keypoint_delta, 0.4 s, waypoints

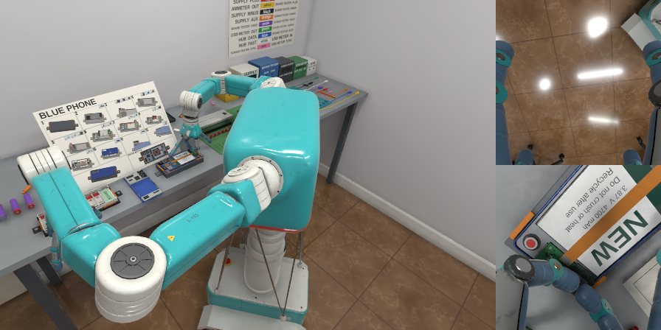R -195 697 974, -6 100 -5, -67 0 74, 2, tips 0 -9 110, 93 0 112, 0 7 109, -96 0 109. L -361 574 425, 0 100 0, 19 0 98, 126, tips 0 73 123, 73 0 123, 0 -73 123, -73 0 123. Base. Camera 729, 3 62 79, 100 -6 0

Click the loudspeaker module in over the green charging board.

R501513501504501496498501502t500500500i503500497m500503501r499500499 L500500500 B500500500
